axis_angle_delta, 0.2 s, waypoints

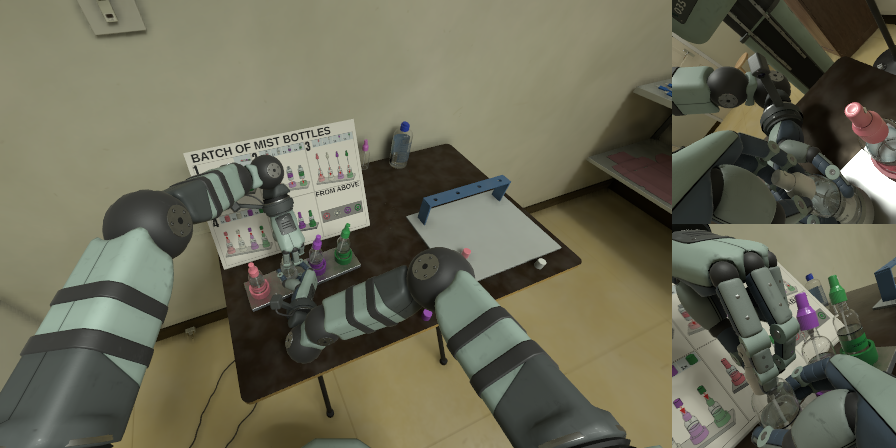R 532 120 56, 67 70 -25, 73 -69 0, 19, tips 14 22 105, 20 53 104, 6 56 105, -8 36 47. L 527 108 102, 1 0 -100, 88 48 1, 9, tips 14 -27 104, 24 -53 105, 5 -44 104, -9 -37 47. Base. Head 0 48. Camera 135 2 661, 67 0 -75, 0 -100 0

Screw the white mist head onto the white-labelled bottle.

right position: -0.1 -0.3 0.0; rotation: 0.24 -0.01 0.97 0.3; gripper: 0.5; thumb: 0.2 2.6 -1.0; index: -0.2 -0.9 -0.3; middle: -0.1 -1.1 -0.4; ring: 0.0 0.0 0.0
left position: 0.0 0.1 0.0; rotation: 0.81 0.59 0.01 0.1; gripper: 0.1; thumb: 0.2 -2.3 -0.9; index: -0.7 2.0 -0.9; middle: 0.0 0.4 -0.2; ring: 0.0 0.0 0.0
base: 0.0 0.0 0.0
